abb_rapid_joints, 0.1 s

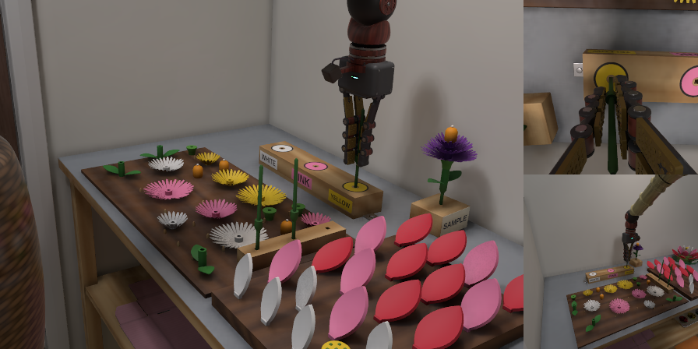R joints 20 53 16 59 1 50 -4, 756 -252 109, 3 0 -100, 28 96 1, 10. Torso joints 267. Camera -208 -734 489, 75 55 -37, 60 -80 3
MoveAbsJ [19.5,52.9,16.3,58.8,1.2,50.1,-3.8], vmax, fine, tool0;
g_MoveTo 10.5;
Set_torso [266.8];

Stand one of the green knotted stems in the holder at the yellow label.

MoveAbsJ [19.5,54.0,16.6,58.3,1.2,49.1,-3.8], vmax, fine, tool0;
g_MoveTo 8.0;
